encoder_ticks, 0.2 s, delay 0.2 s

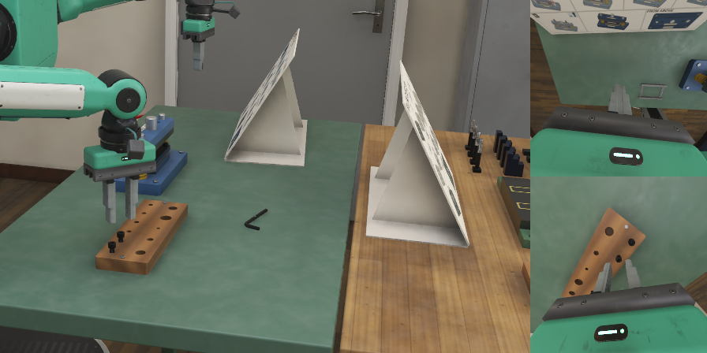R joints 73 94 -80 123 -92 84 -96, 396 -492 75, 0 0 -100, -82 -57 0, 26. L joints 100 59 -89 121 99 -95 46, 481 262 182, 0 0 -100, -29 -96 0, 0. Torso joints 618. Base. Camera 589 -1694 582, 4 94 -34, 100 -2 5
2880,3120,1142,3443,997,3003,955,26,3183,2716,1030,3425,3172,970,2566,0,618,0,0,2048

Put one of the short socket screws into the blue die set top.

2865,3120,1130,3443,981,2975,951,26,3183,2716,1030,3425,3172,970,2566,0,618,0,0,2048
